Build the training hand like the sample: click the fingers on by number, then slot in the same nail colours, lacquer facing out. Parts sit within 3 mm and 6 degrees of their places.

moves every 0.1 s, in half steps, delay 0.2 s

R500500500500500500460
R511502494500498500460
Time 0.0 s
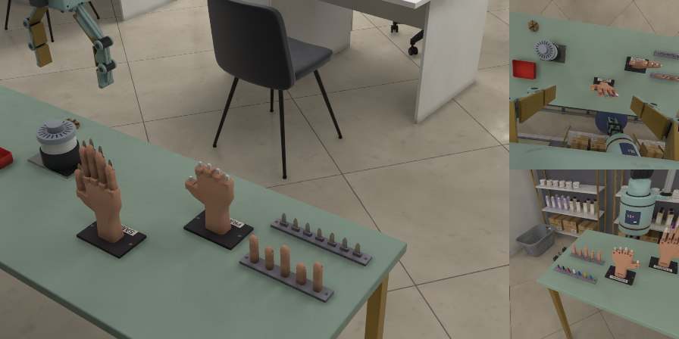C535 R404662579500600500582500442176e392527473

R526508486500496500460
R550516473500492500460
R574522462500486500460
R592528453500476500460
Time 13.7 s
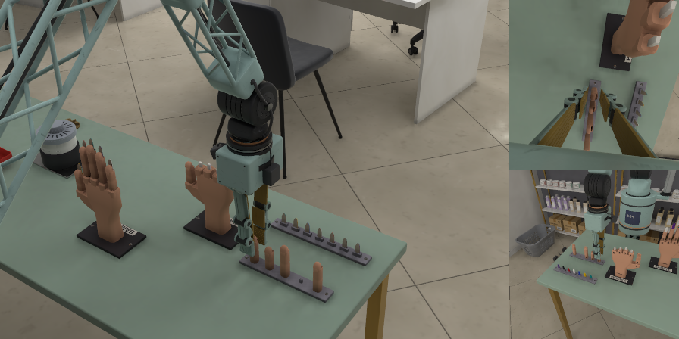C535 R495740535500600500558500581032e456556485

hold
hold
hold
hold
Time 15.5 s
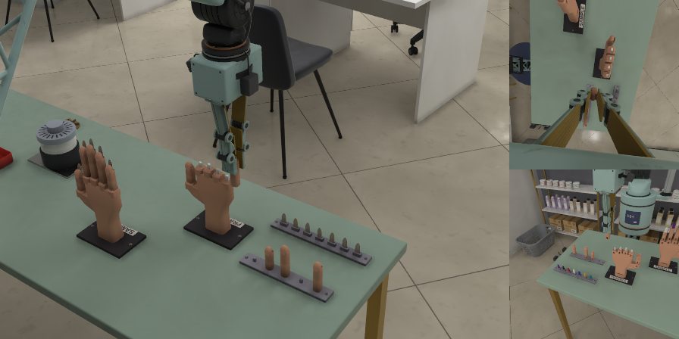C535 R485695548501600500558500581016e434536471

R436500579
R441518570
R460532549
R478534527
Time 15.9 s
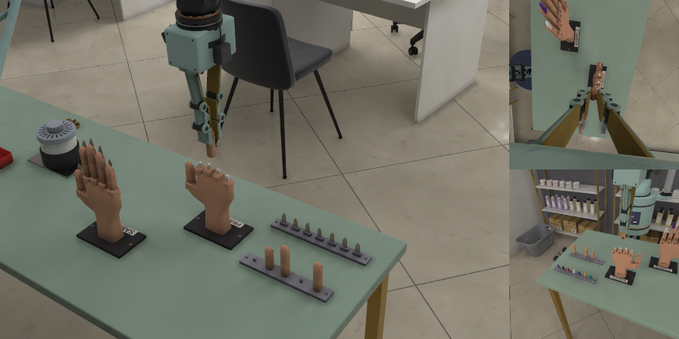C535 R472689564501600499558501581016e426538478

R493526509
R498518502
R500508500
hold
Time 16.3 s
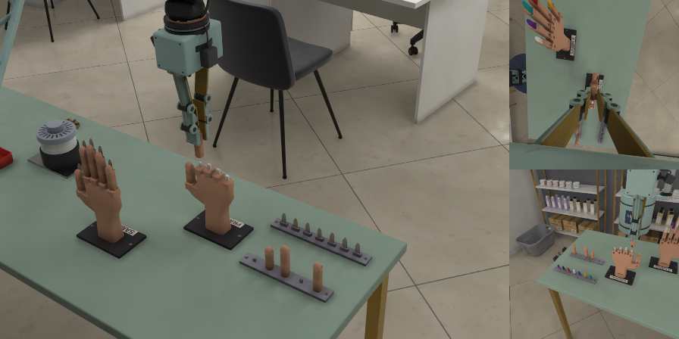C535 R466695571500600499558500581016e425541484

hold
hold
R500508500
R502514500
R502518500
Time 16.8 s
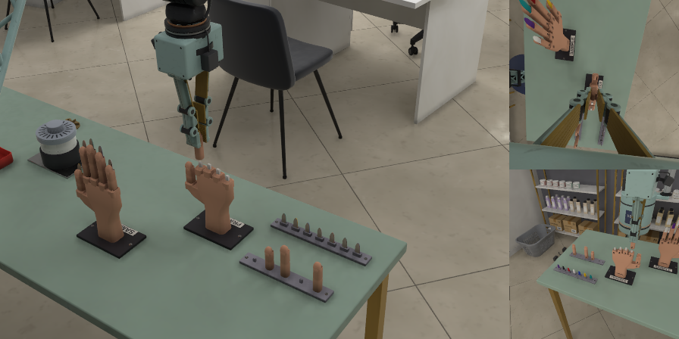C535 R466696571500600500558500581016e426541485

R500518500
R500518500
R500520500
R500516500
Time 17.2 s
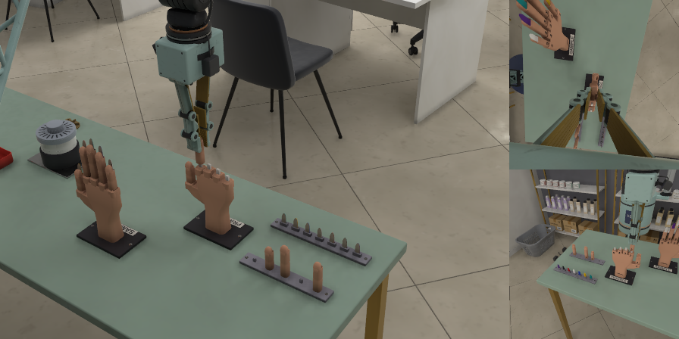C535 R466699571500600500558500581016e426543486

R500514500
R500518500
R500522500
R500524500
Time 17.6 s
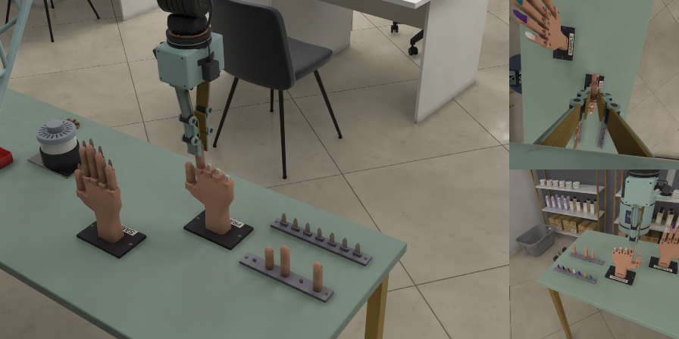C535 R466701571500600500558500581016e427544487

R500522500
R500510500
R500500500
R500498500
hold
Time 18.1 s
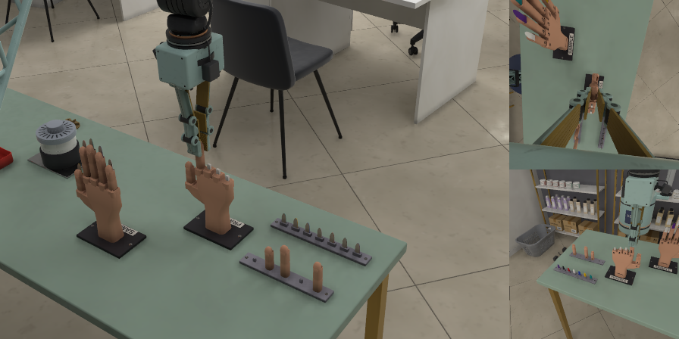C535 R466701571500600500558500581016e427544487

hold
R500496500500500500516
hold
hold
R500500500
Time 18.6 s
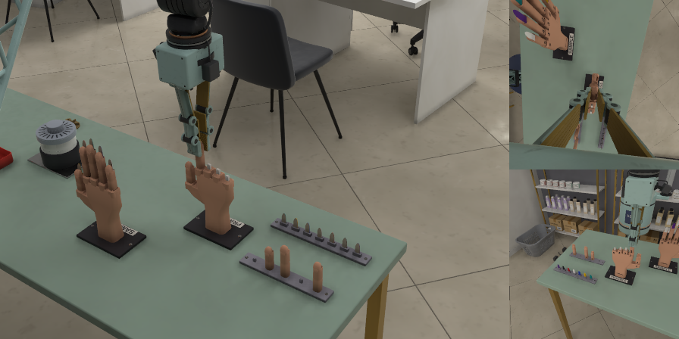C535 R466701571500600500558500581019e427544487

hold
hold
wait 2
R500482500
R500462498
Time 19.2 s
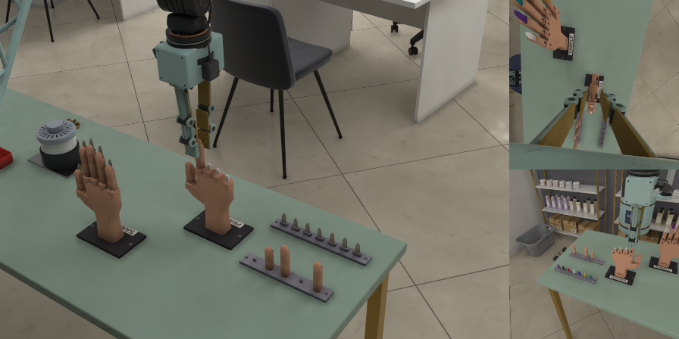C535 R466701571500600500558500581032e427543487

R503450496
R509452491
R528466472
R548482450
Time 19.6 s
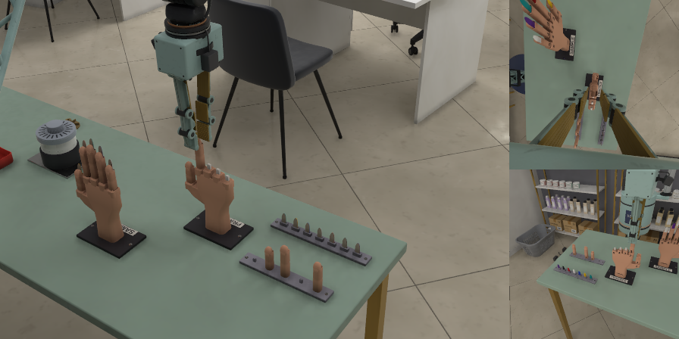C535 R466694571500600501558499581032e425541484

R564502435
R572516426
R574526422
R574532424
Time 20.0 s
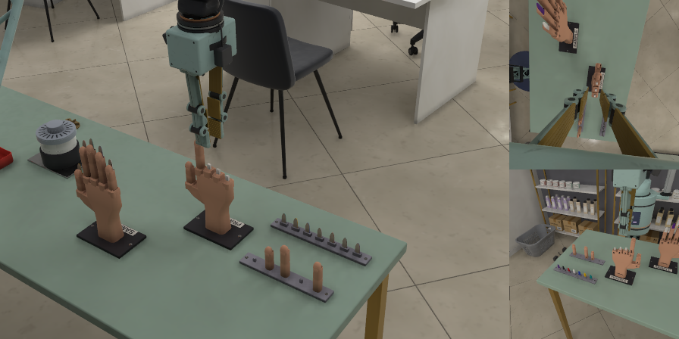C535 R475690562500600501558500581032e429537477

R571538428
R569544429
R567550431
R566554433
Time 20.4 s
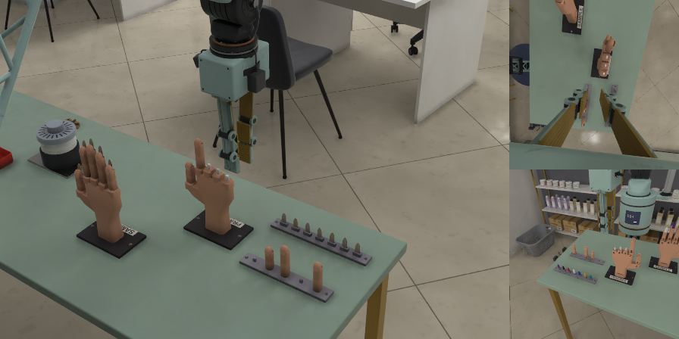C535 R491696545499600501558500581032e438537470

R562562436
R559570442
R545580452
R534588465
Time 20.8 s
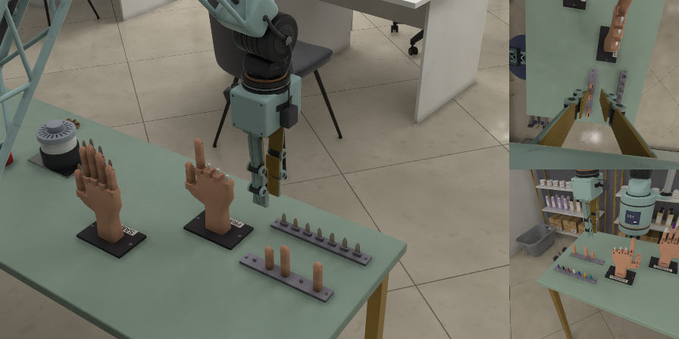C535 R505708531499600501558500581032e449541468

R517592482
R505590495
R498570500
R498548502
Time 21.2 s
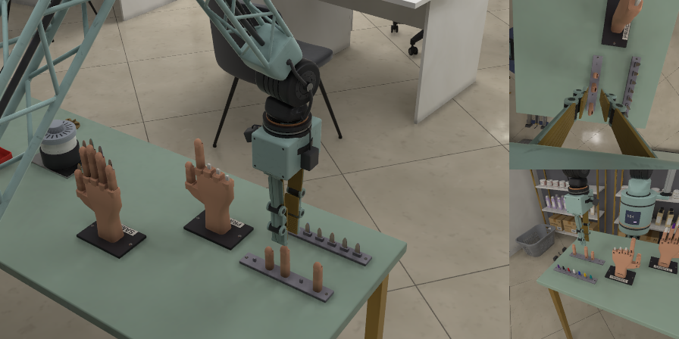C535 R513726523498600501558500581032e461549471

R500526500
R500514500
R500504500
hold
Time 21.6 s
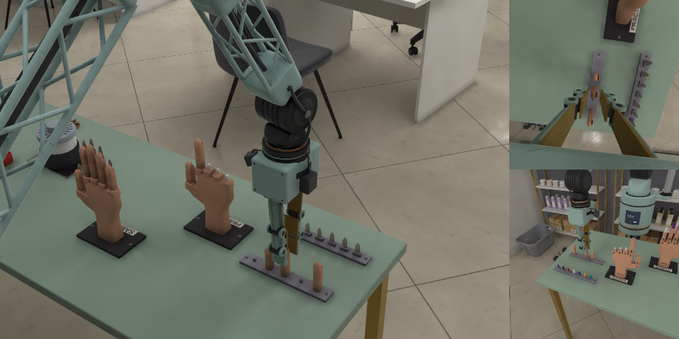C535 R512738523499600500558500581032e465556476

hold
R500500500500500500476
hold
hold
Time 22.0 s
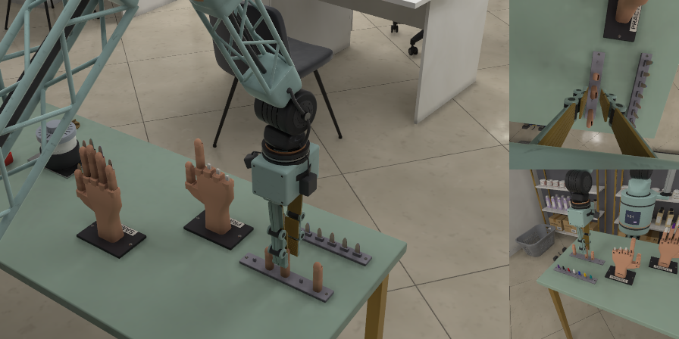C535 R512738523500600500558500581032e465556476

hold
hold
hold
hold
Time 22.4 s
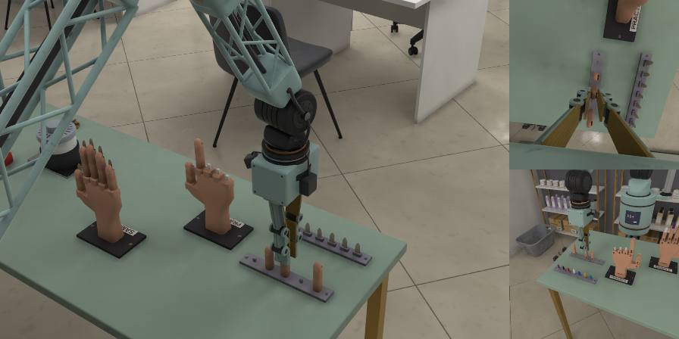C535 R512738523500600500558500581016e465556476

hold
R500484500
R500466500
R500436500
R500416502
R493402505
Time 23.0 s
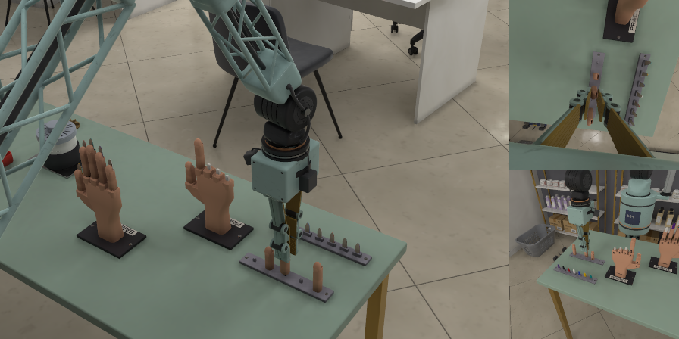C535 R512735523500600500558500581016e464554475

R488404512
R473408530
R457412546
R447418559
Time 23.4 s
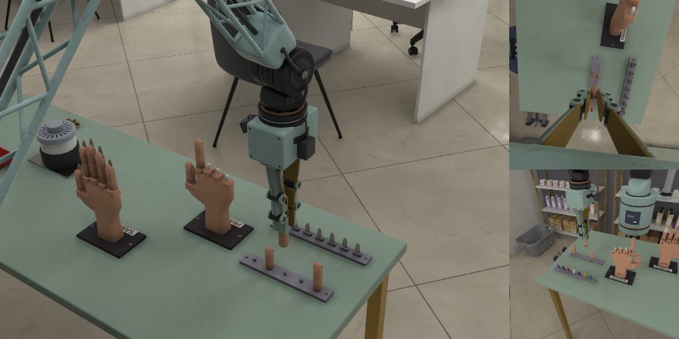C535 R511716524501600501558499581016e455544467

R442426564
R437432568
R433438571
R432446575
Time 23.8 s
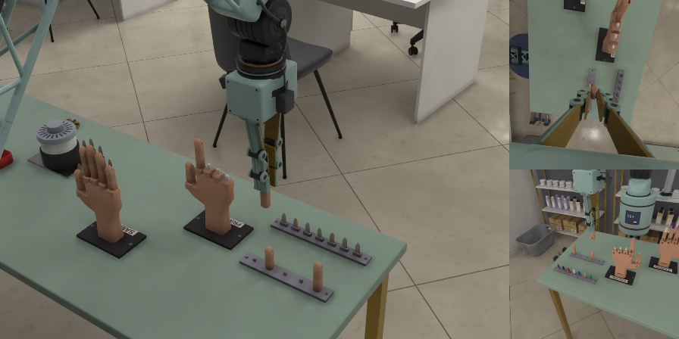C535 R501698535501600500558499581016e443537466

R430452577
R426466578
R426480578
R437506570
